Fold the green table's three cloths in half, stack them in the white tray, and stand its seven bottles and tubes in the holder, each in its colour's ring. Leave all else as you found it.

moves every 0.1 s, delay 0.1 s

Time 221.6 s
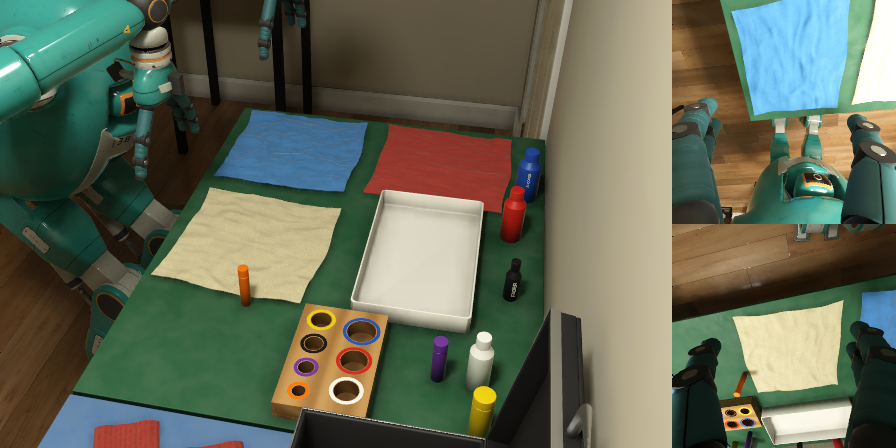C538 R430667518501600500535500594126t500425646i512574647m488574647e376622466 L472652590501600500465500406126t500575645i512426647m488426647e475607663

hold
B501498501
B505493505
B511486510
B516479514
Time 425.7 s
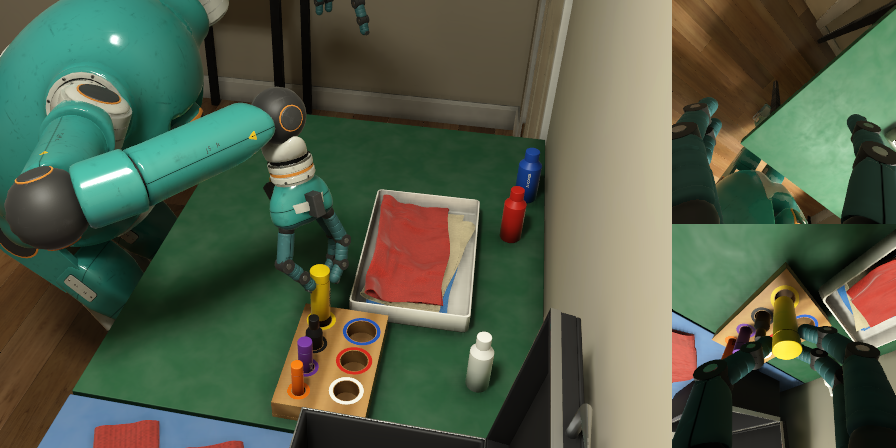C538 R491682456522594476577499564020t500482645i512522646m488516647e415633430 L500660627509600498555494417126t500575645i512426646m488426646e463624691

hold
R500500500
R500500500
R501502500501500500500
R502504500
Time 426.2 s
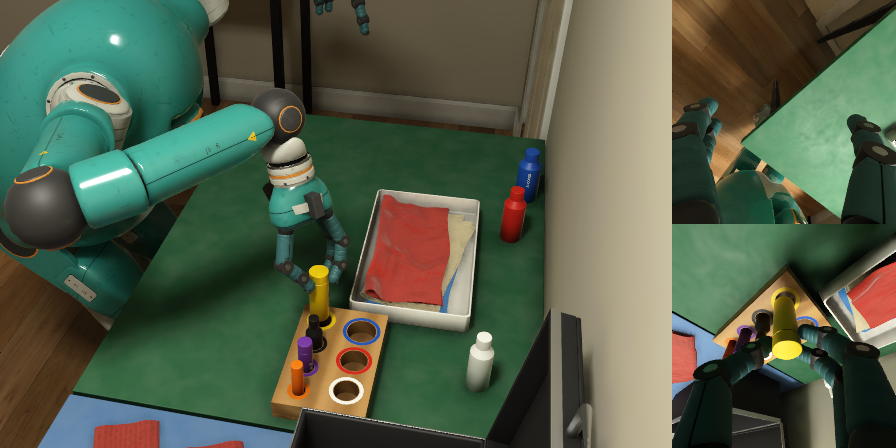C538 R491682456522595476577499564020t500482645i512522646m488516647e415633430 L500660627509600498555494417126t500575645i512426646m488426646e463624691

R502505500502500500500
R501504500
hold
hold
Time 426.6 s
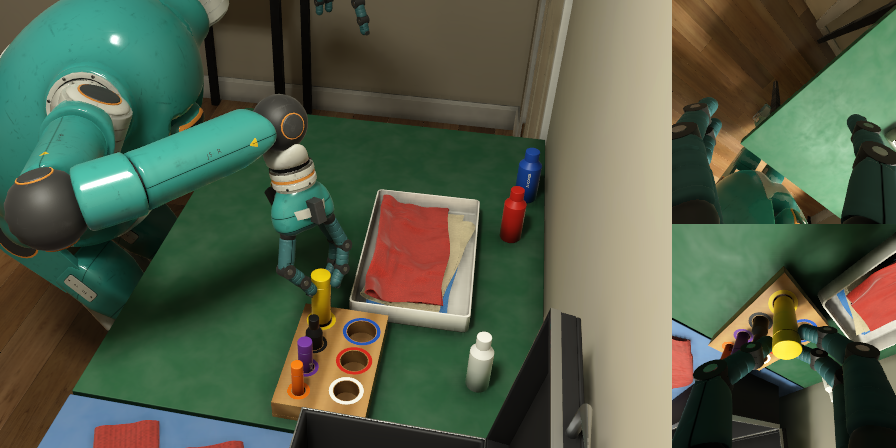C538 R492684456522595478577497564020t500482645i512522646m488516647e415633430 L500660627509600498555494417126t500575645i512426646m488426646e463624691

hold
R500500499
hold
R500501499t500504499i500495498
R500503500
R500504500
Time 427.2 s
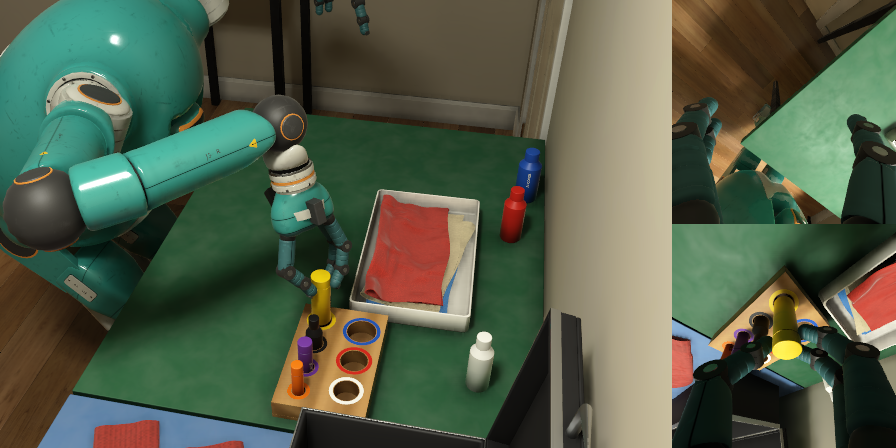C538 R492684456522595478577497564020t500482645i512522646m488516647e415633430 L500660627509600498555494417126t500575645i512426646m488426646e463624691

R500504500
R500504500
R500505500
hold
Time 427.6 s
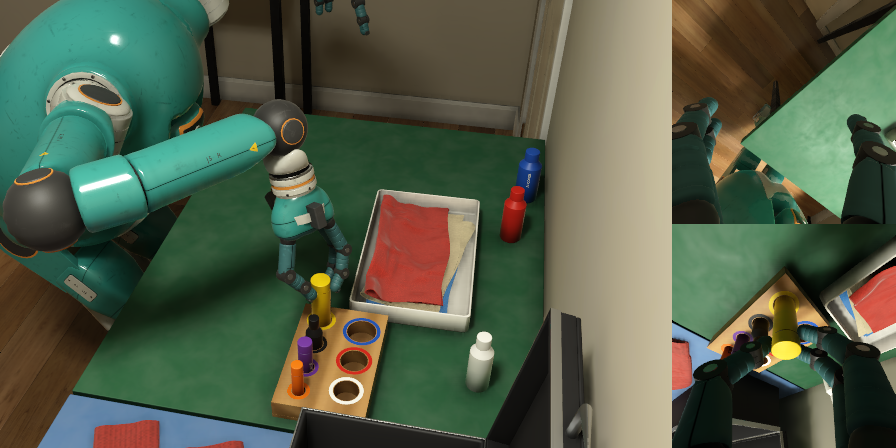C538 R492686456522595478577497564020t500482645i512521646m488516647e415633430 L500660627509600498555494417126t500575645i512426646m488426646e463624691

hold
hold
R500502500
R500505500
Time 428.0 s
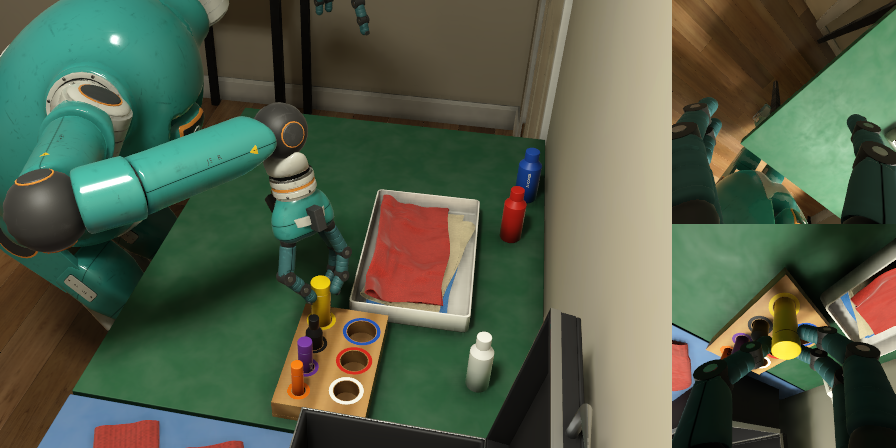C538 R492687456522595478577497564020t500482645i512521646m488516647e415633430 L500660627509600498555494417126t500575645i512426646m488426646e463624691

R500507500
R500507500
R500506500
R500505500
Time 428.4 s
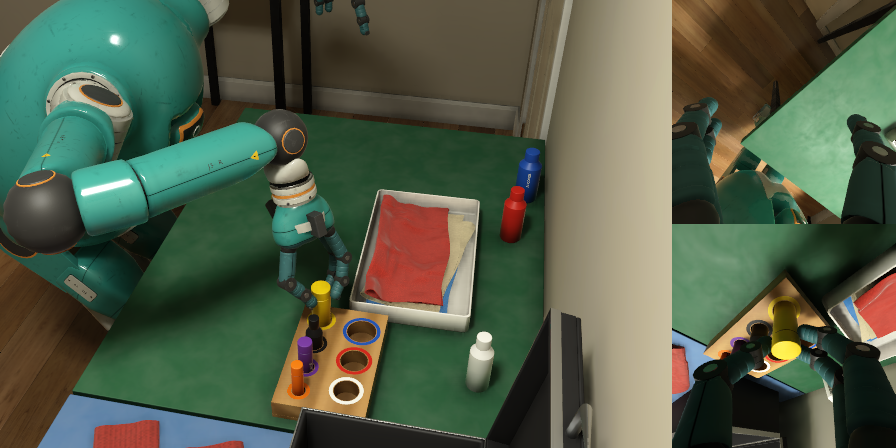C538 R492689456522595478577497564020t500482645i512521646m488516647e415634430 L500660627509600498555494417126t500575645i512426646m488426646e463624691

R500503500
R500502500
hold
Rt500507498i500495499m500496498
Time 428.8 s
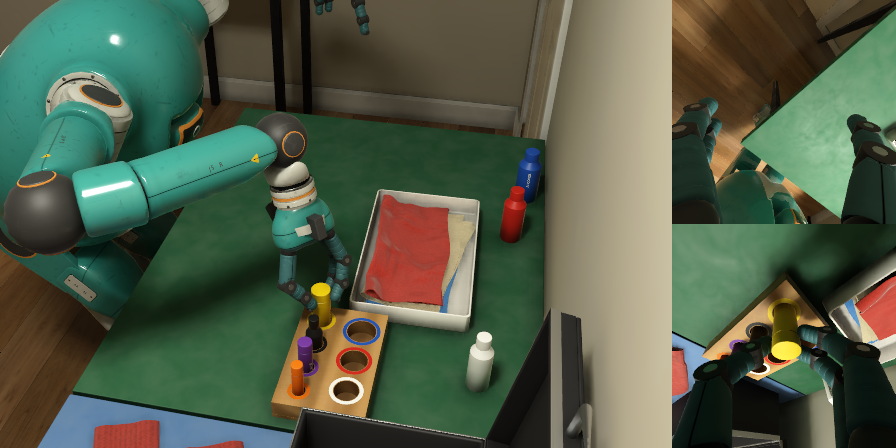C538 R492690456522595478577497564020t500482645i512521646m488516647e415634430 L500660627509600498555494417126t500575645i512426646m488426646e463624691

Ri500494499m500495498
Rt500508497i500494498
Rt500505499i500495499m500496499
Rt500502500i500498500m500499500
Rt500499500i500501500m500501500
Rt500498500i500502500m500502500
Rt500496500i500503500m500503500
Rt500495500i500504500m500504500
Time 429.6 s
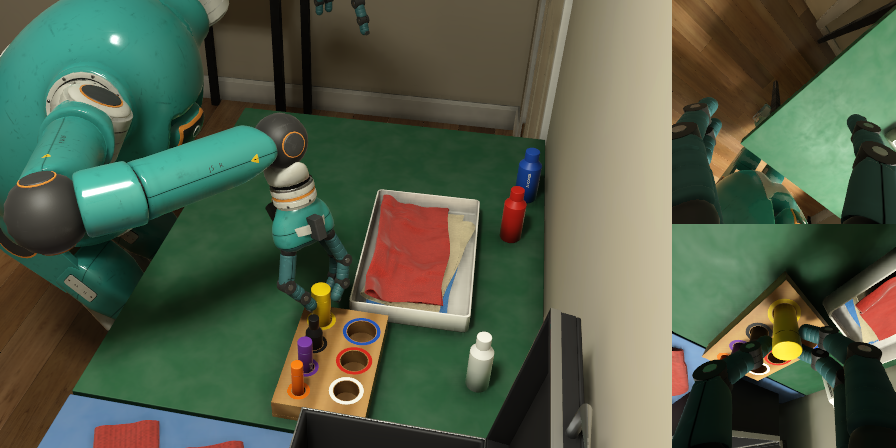C538 R492691456522595478577497564023t500481645i512523646m488517647e415634430 L500660627509600498555494417126t500575645i512426646m488426646e463624691

Rt500491500i500509500m500510500
R500500500i500506500
Ri500502500
hold
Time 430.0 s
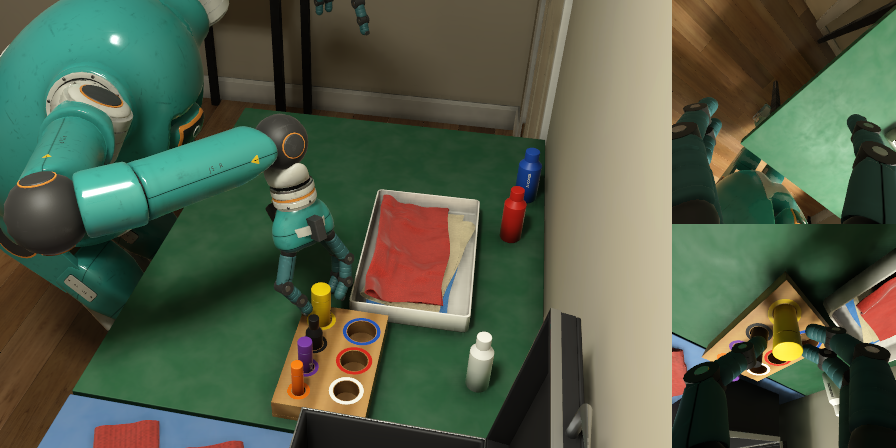C538 R492691456522595478577497564039t500472646i512530646m488526647e415634430 L500660627509600498555494417126t500575645i512426646m488426646e463624691

hold
hold
R500494500
R500488500
R500484500
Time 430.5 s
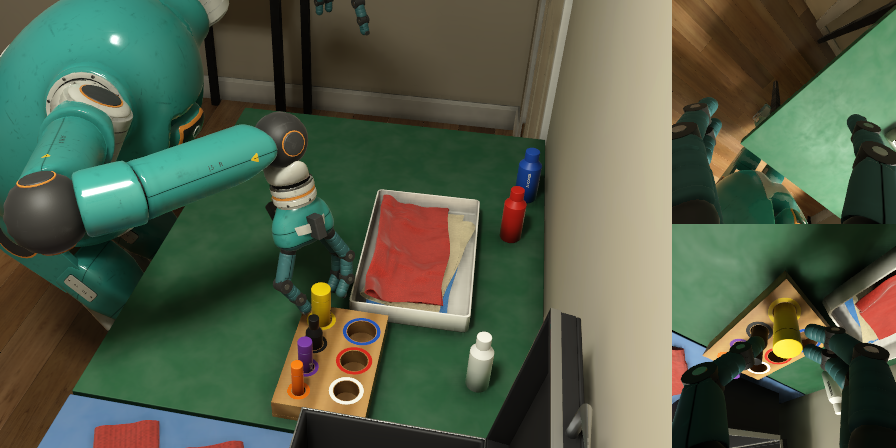C538 R492689456522595478577497564040t500471646i512529646m488528647e415634430 L500660627509600498555494417126t500575645i512426646m488426646e463624691

R500483501
R500484501500499500500
R500486501
R500492500
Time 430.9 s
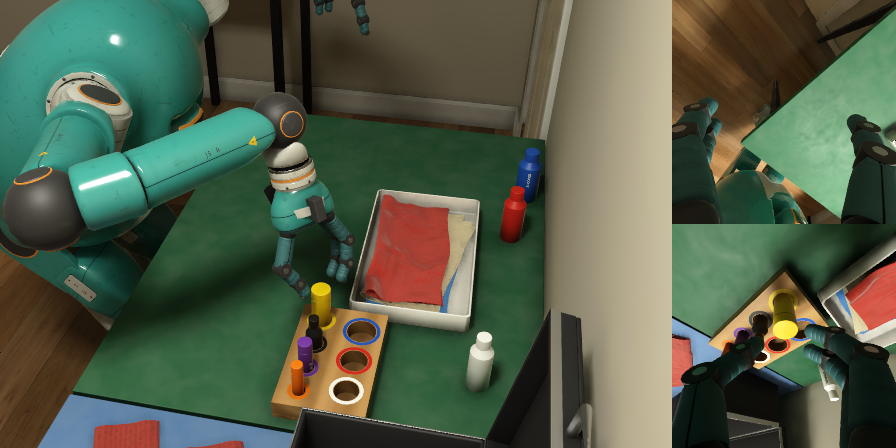C538 R492682456522595478576497565040t500471646i512529646m488528647e415633430 L500660627509600498555494417126t500575645i512426646m488426646e463624691

R500497500
hold
hold
R510497495500499500500t500495500i500504500m500504500e505498501
R520494491500497501500t500492500i500507500m500508500
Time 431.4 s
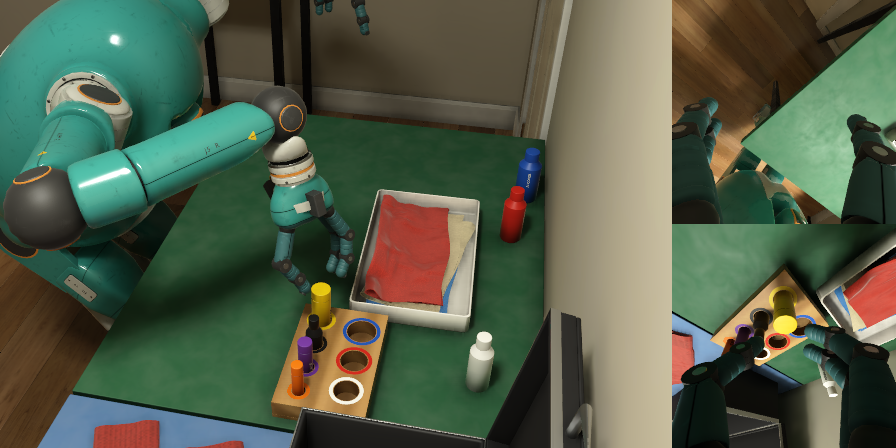C538 R492681456522595478576497565040t500471646i512529646m488528647e415633430 L500660627509600498555494417126t500575645i512426646m488426646e463624691

R527493488500496501500
R530494487501496501500
R533494485501495501500
R534495484500495501500
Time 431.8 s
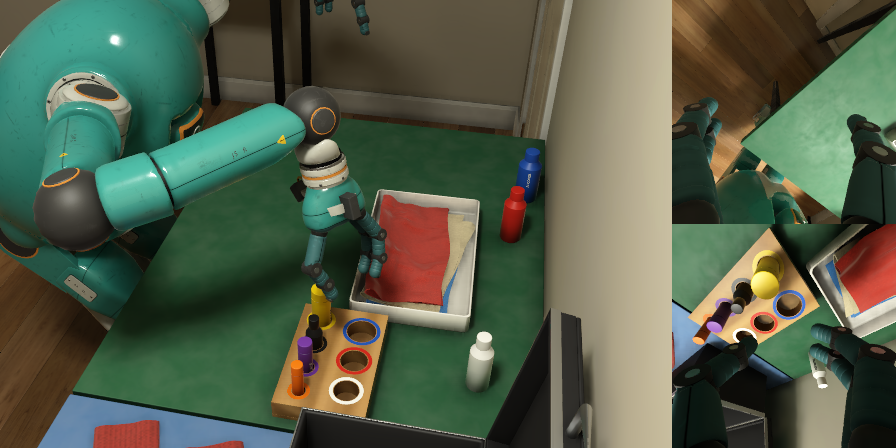C538 R504678450522596480572498569054t500464646i512535646m488535647e422634431 L500660627509600498555494417126t500575645i512426646m488426646e463624691

R536497484500495501500
R537498484500494501500
R538500483500494501500
R538501483500495500500e531502514
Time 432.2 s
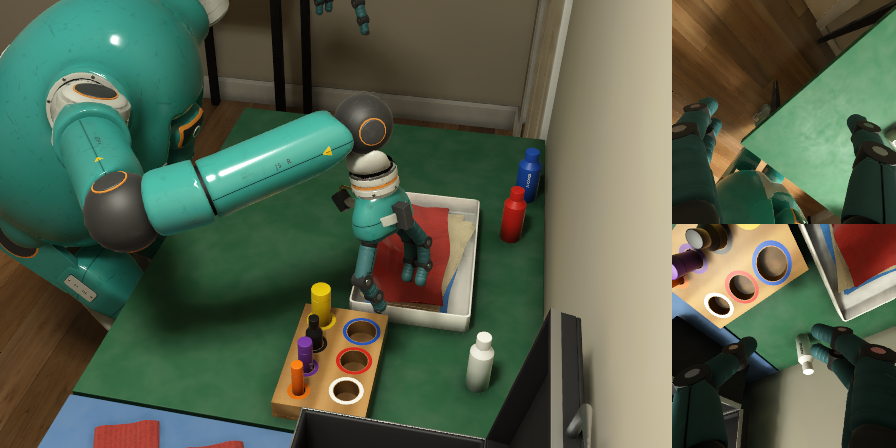C538 R520677444521596483566499575055t500464645i512535646m488535647e435637435 L500660627509600498555494417126t500575645i512426646m488426646e463624691

R536504484500495500500
R535505484500495500500
R533507485500495501500
R532508486500496500500
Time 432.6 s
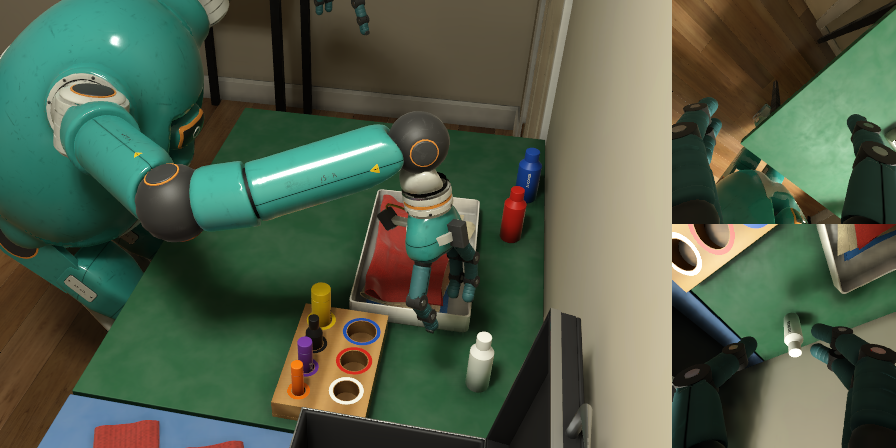C538 R535679437520597485560500580055t500464645i512535646m488535647e448639441 L500660627509600498555494417126t500575645i512426646m488426646e463624691

R529508487500496500500
R523508490500497500500
R514504494
hold
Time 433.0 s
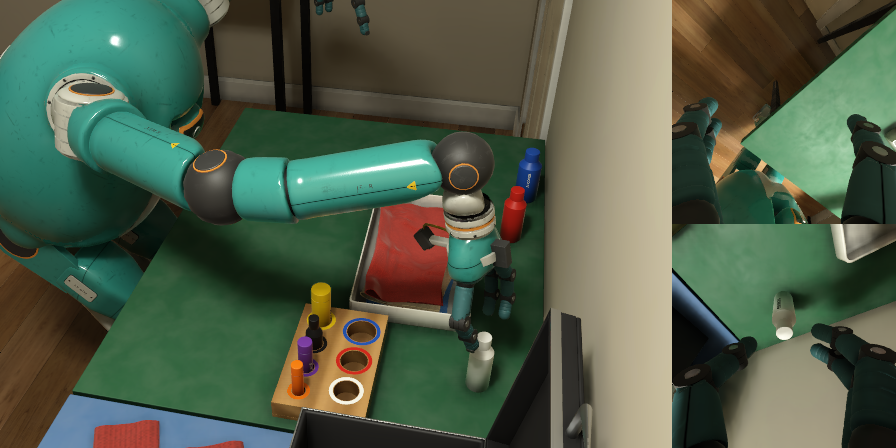C538 R546683432520597487556500583055t500464645i512535646m488535647e461640451 L500660627509600498555494417126t500575645i512426646m488426646e463624691

hold
hold
R499505499500499500500
R499509500
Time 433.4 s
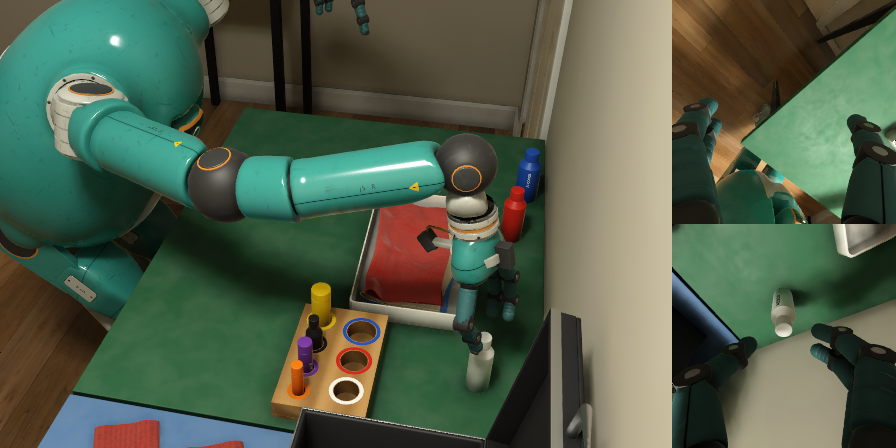C538 R546683432520597486556500583055t500464645i512535646m488535647e462641453 L500660627509600498555494417126t500575645i512426646m488426646e463624691

R499512500
R499513500
R499514500
R499514500
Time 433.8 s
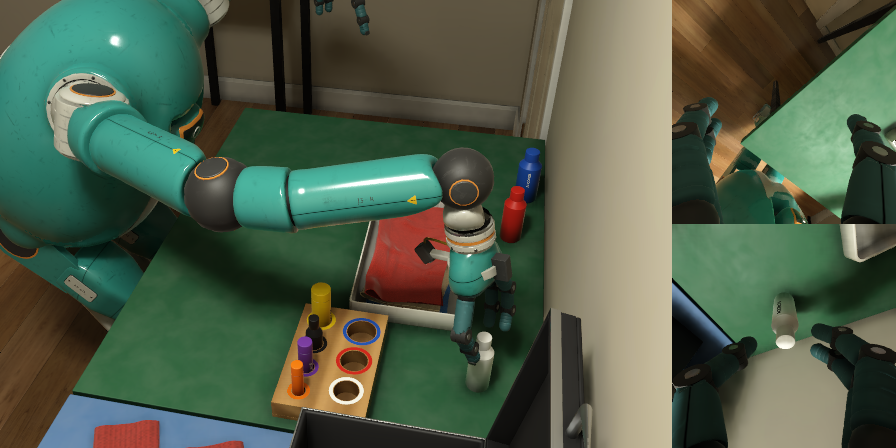C538 R546688432520597487555500583055t500464645i512535646m488535647e461643451 L500660627509600498555494417126t500575645i512426646m488426646e463624691

R499514500
R499514500
R500512500
R500510500
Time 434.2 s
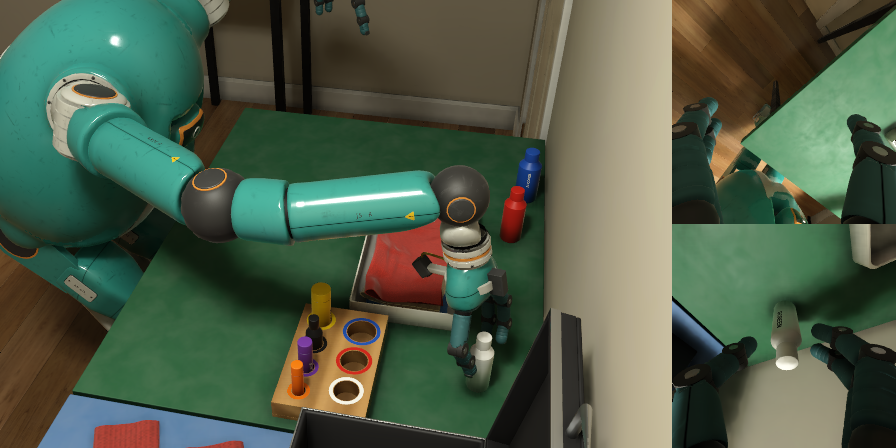C538 R545694432520597487555500583055t500464645i512535646m488535647e460646450 L500660627509600498555494417126t500575645i512426646m488426646e463624691

R500506500
hold
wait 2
Rt500505500i500496500m500495500
hold
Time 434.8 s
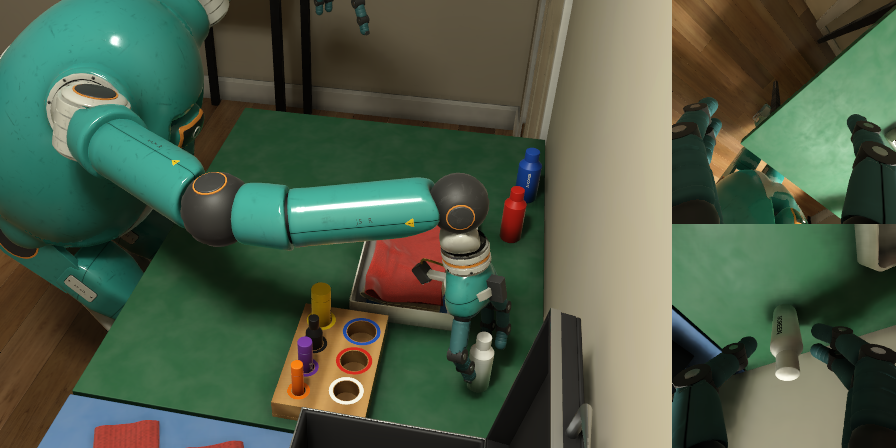C538 R545696432520597487555500583055t500464645i512535646m488535647e460647449 L500660627509600498555494417126t500575645i512426646m488426646e463624691

Rt500505500i500496500m500495500
Rt500505500i500496500m500495500
Rt500505500i500496500m500495500
Rt500505500i500496500m500495500
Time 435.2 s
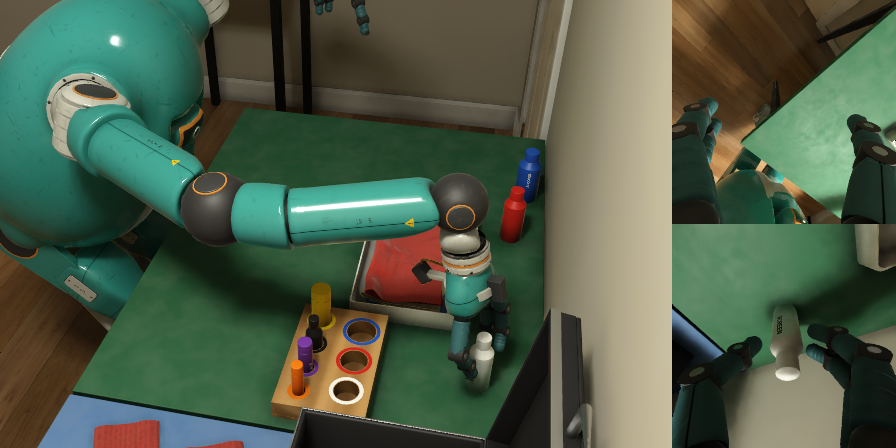C538 R545696432520597487555500583044t500470646i512531646m488530647e460647449 L500660627509600498555494417126t500575645i512426646m488426646e463624691

Rt500505500i500496500m500495500
Rt500505500i500496500m500495500
Rt500505500i500496500m500495500
Rt500505500i500496500m500495500
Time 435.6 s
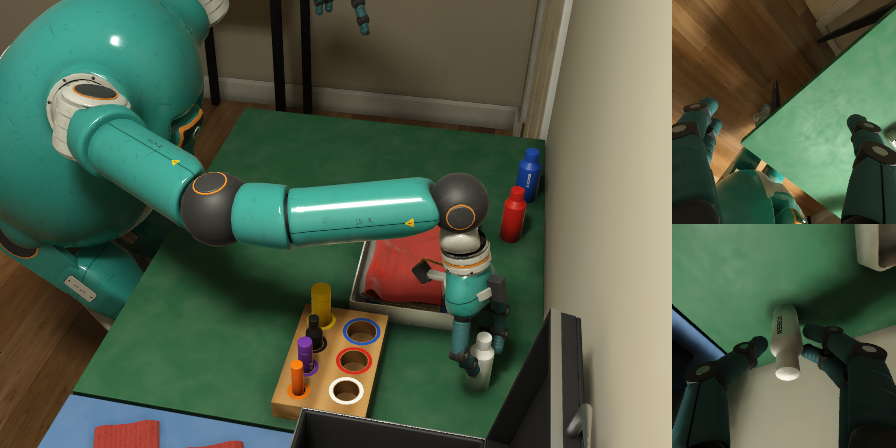C538 R545696432520597487555500583033t500475646i512526646m488524647e460647449 L500660627509600498555494417126t500575645i512426646m488426646e463624691

Rt500505500i500496500m500495500
Rt500505500i500496500m500495500
Rt500500499i500496501m500500499
Rt500503499i500499500m500497499
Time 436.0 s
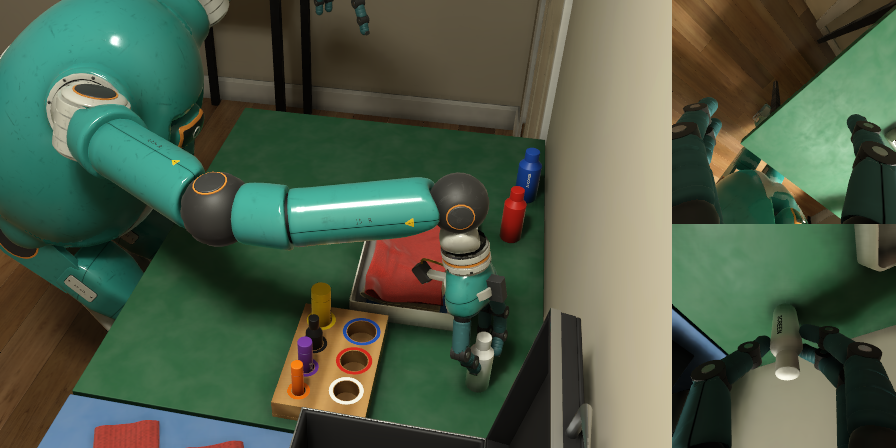C538 R545696432520597487555500583026t500479646i512523646m488521647e460647449 L500660627509600498555494417126t500575645i512426646m488426646e463624691

Rt500506498i500497499m500495498
Rt500509497i500496498m500493498
Rt500507498i500497499m500495499
Ri500496499
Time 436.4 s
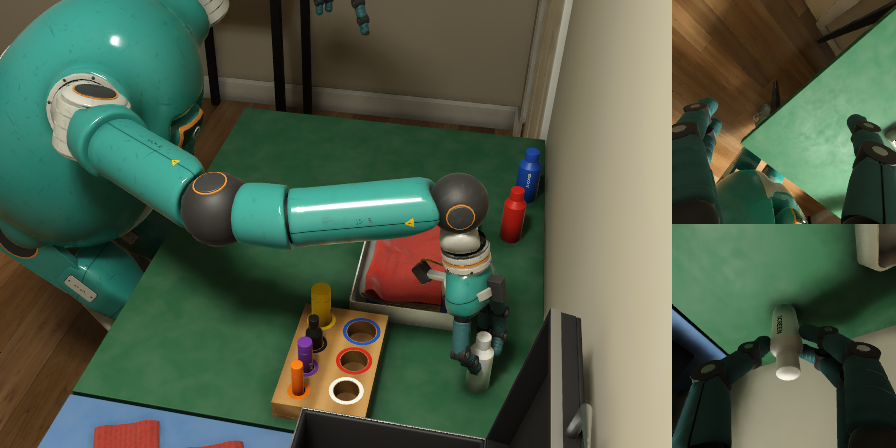C538 R545696432520597487555500583025t500480645i512522646m488521647e460647449 L500660627509600498555494417126t500575645i512426646m488426646e463624691

Rm500494499
hold
hold
R499491500t500507498m500494498
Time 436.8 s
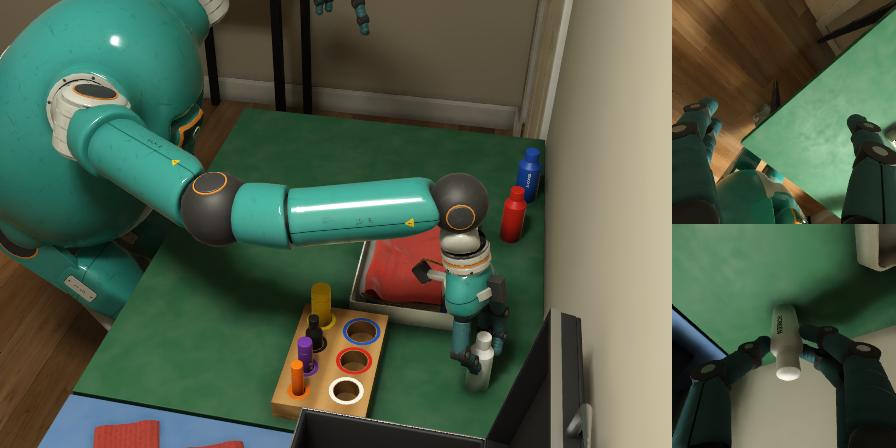C538 R545696432520597487555500583025t500480645i512522646m488520647e460647449 L500660627509600498555494417126t500575645i512426646m488426646e463624691

R497482500i500495499
R494477499
R491480498e491487494
R484482497t500508497i500494498m500493498
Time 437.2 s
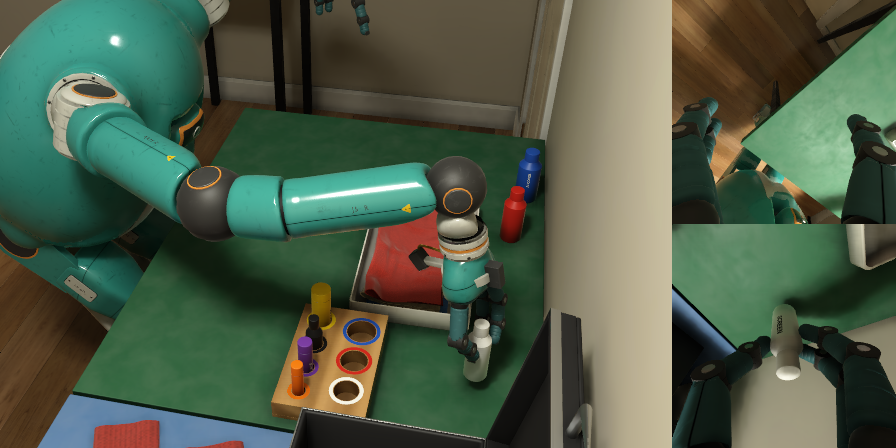C538 R544689432520597487555500583025t500480645i512522646m488520647e459645449 L500660627509600498555494417126t500575645i512426646m488426646e463624691

R476484495501501500500t500509497
R469487494501502500500
R465491493
R464495493
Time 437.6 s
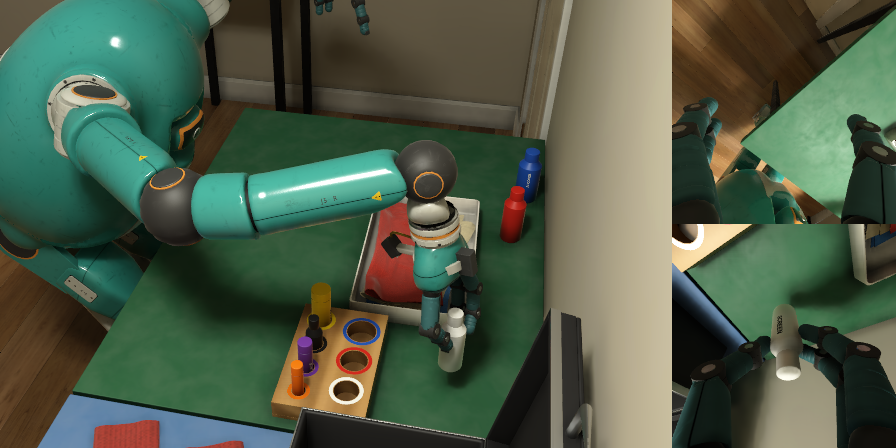C538 R533683429521597487557499582024t500480645i512522646m488520647e449641442 L500660627509600498555493417126t500575645i512426646m488426646e463625691

R465498494501501501500
R465500493
R466501493501501500500
R468501494501501500500
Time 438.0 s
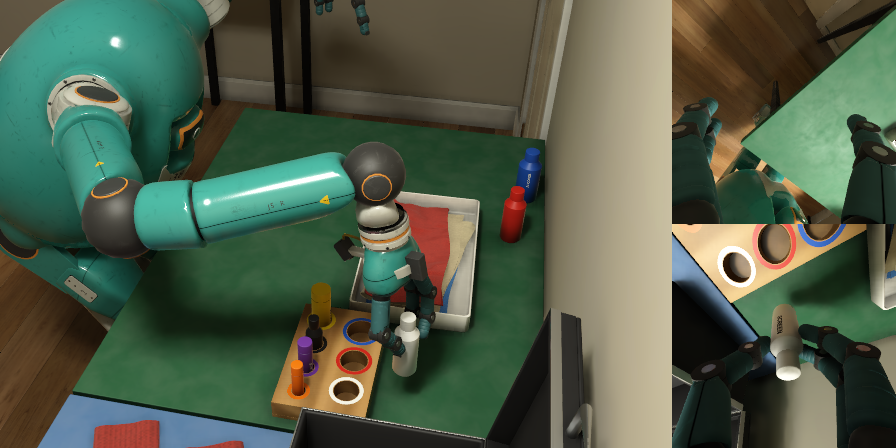C538 R518682426520597487558499582024t500480645i512522646m488520647e434639434 L500660627509600498555493417126t500575645i512426646m488426646e463625691

R470501494501502500500
R473502495
R476504496501501501500
R481509496
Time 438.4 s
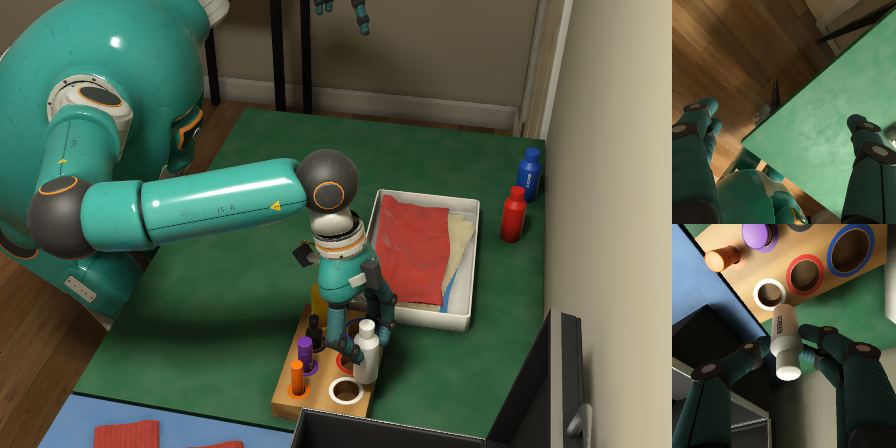C538 R506682424520597487559498580024t500480645i512522646m488520647e420636430 L500660627509600498555494417126t500575645i512426646m488426646e463625691

R486513497
R492510498
R497503499
hold
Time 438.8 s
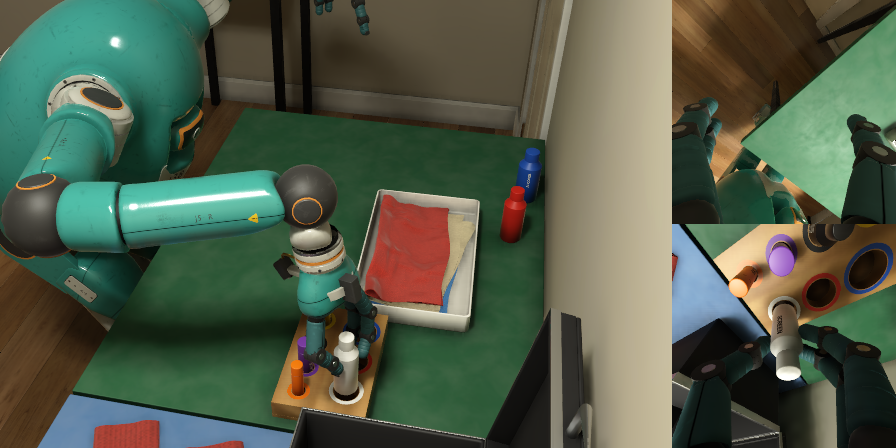C538 R500686422519597488560498580024t500480645i512522646m488520647e414635430 L500660627509600498555494417126t500575645i512426646m488426646e463625691

hold
R501500500
R501501500
R501502500
R500503500
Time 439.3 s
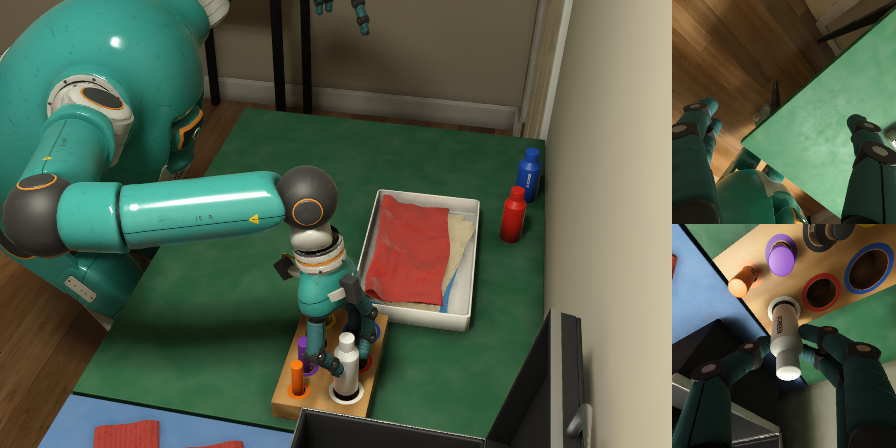C538 R500687422519597488560498580024t500480645i512522646m488520647e414635430 L500660627509600498555494417126t500575645i512426646m488426646e463625691

R500505500
R500506500
R500507500
R500506500
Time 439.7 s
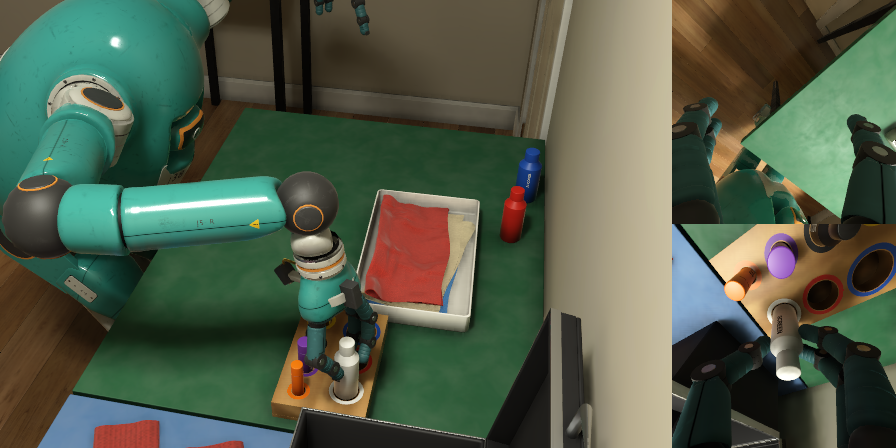C538 R501689423519597488560498580024t500480645i512522646m488520647e414635430 L500660627509600498555494417126t500575645i512426646m488426646e463625691

R500504500
hold
hold
hold
R500503500
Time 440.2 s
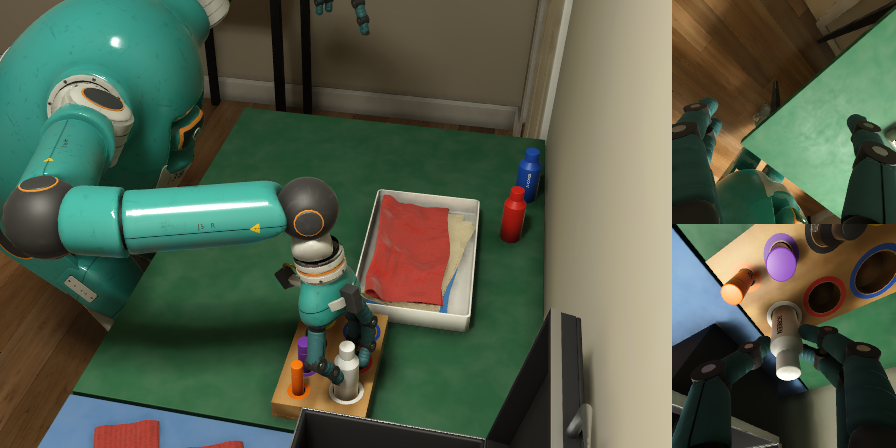C538 R501690423519597488560498580024t500480645i512522646m488520647e414636430 L500660627509600498555494417126t500575645i512426646m488426646e463625691

R500505500
R500506500
R500506500
R500506500
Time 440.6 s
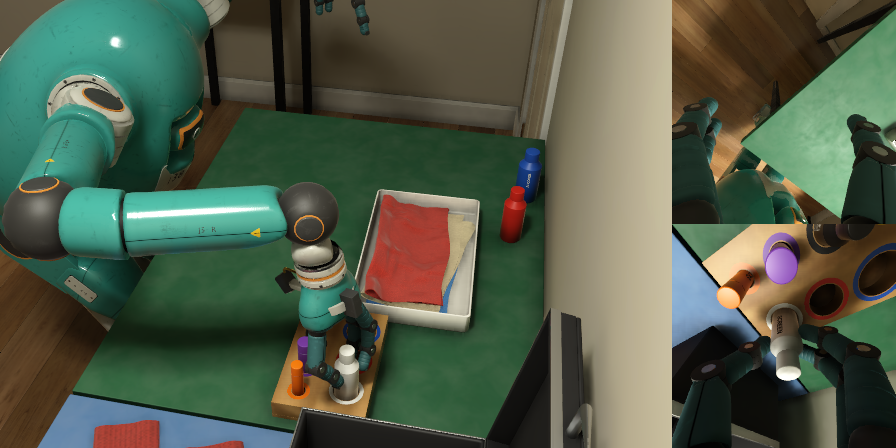C538 R501692423519597488560498580024t500480645i512522646m488520647e414636429 L500660627509600498555494417126t500575645i512426646m488426646e463625691

R500504500
R500503500
hold
R500501500
hold
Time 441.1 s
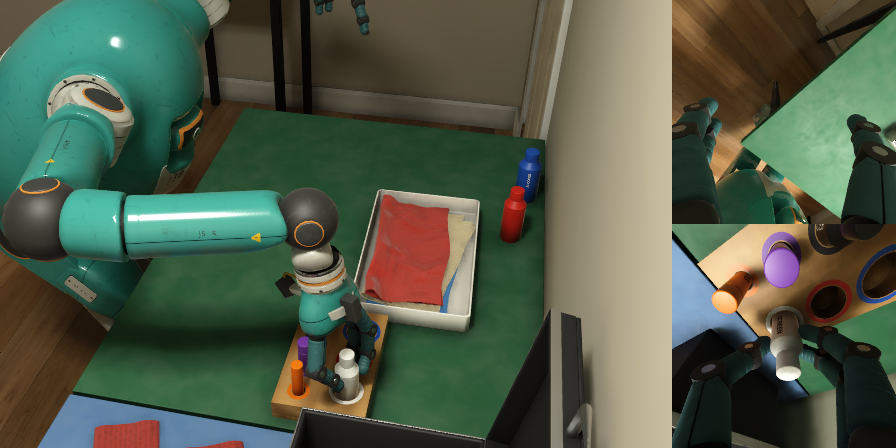C538 R501694423519597488560498580026t500479645i512522646m488520647e414636429 L500660627509600498555494417126t500575645i512426646m488426646e463625691

hold
Rt500504499i500497499m500496499
Rt500499500i500499500m500499500
Rt500498500i500502500m500502500
Rt500497500i500503500m500503500
Rt500497500i500504500m500504500
R500501500t500491500i500508500m500509500
Ri500506500m500507500
Rt500494500i500503500
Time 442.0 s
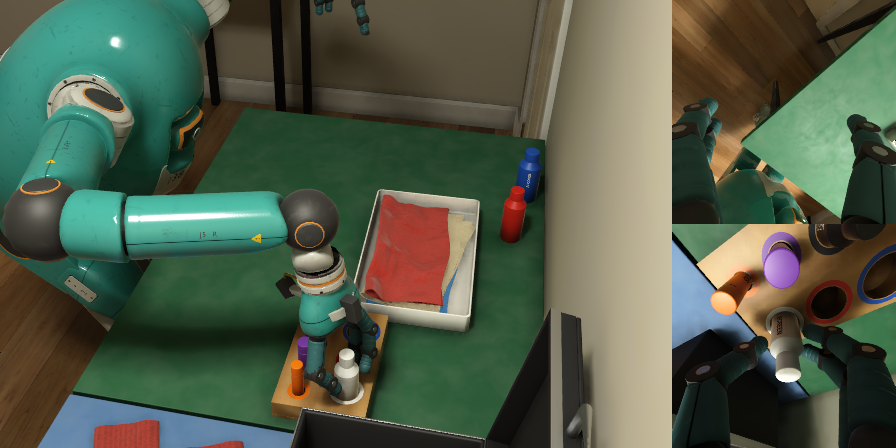C538 R501694423519597488560498580037t500473646i512528646m488526647e414636429 L500660627509600498555494417126t500575645i512426646m488426646e463625691

Ri500501500
hold
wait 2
R500492500
R500484500
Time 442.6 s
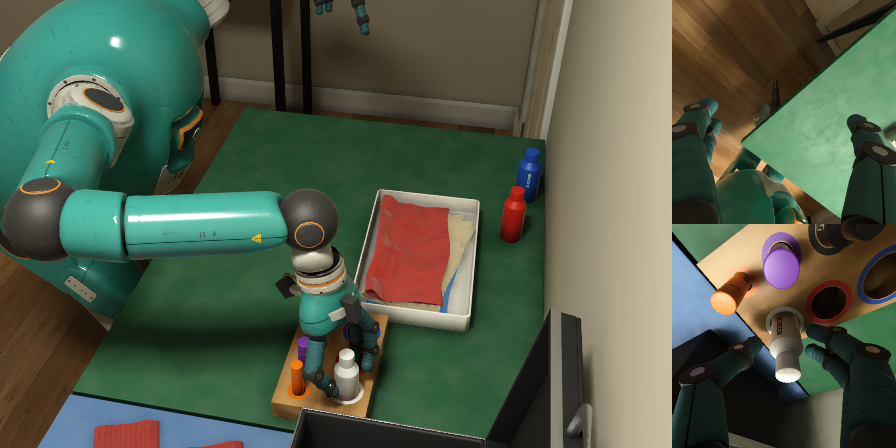C538 R501694423519597488560498580044t500469645i512530646m488530647e414636429 L500660627509600498555494417126t500575645i512426646m488426646e463625691

R500479500500500499500
R500478500
R500478499
R500482500
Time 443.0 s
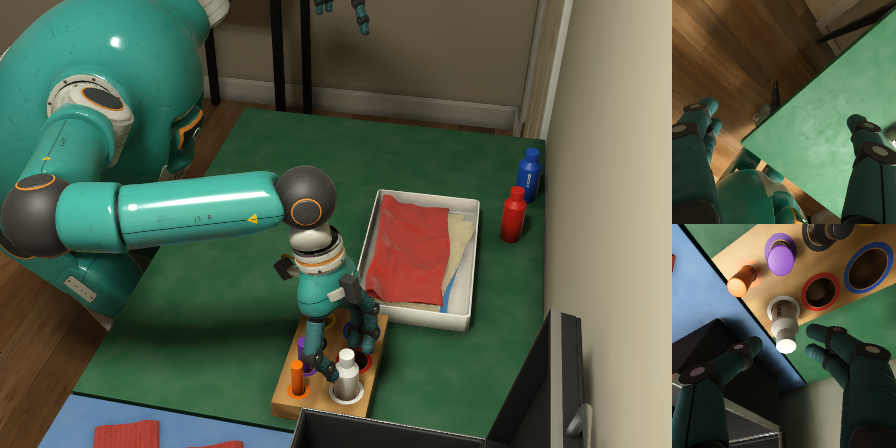C538 R501685422520597488560498580044t500469645i512530646m488530647e414635430 L500660627509600498555494417126t500575645i512426646m488426646e463625691

R500489500
hold
hold
hold
R506499508500499500500t500492500i500508500m500508500
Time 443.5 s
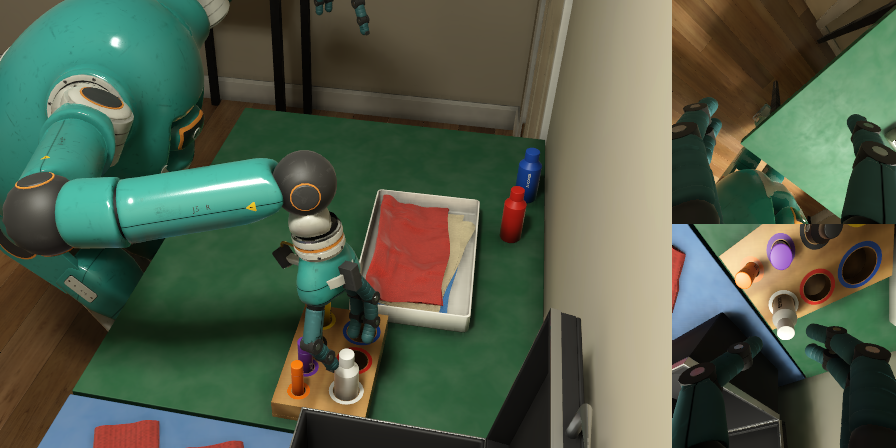C538 R501681422520597488560498580044t500469645i512530646m488530647e414635430 L500660627509600498555494417126t500575645i512426646m488426646e463625691

R513497516500497500500
R517496521499496500500
R517496522499496499500
R519496524500496499500
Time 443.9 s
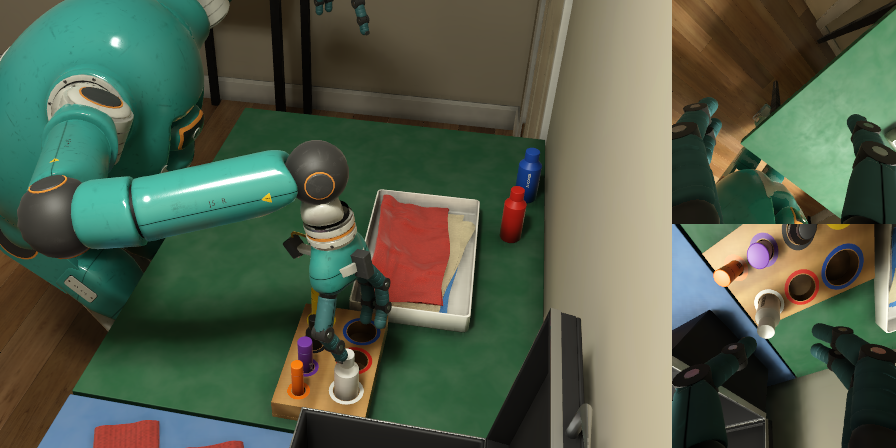C538 R505680428521597488557498582057t500462646i512537646m488536647e419636430 L500660627509600498555494417126t500575645i512426646m488426646e463625691

R520496526500495499500
R521497528499495499500e524502506
R522497528499495499500e524502507
R523496529500495499500e525503508
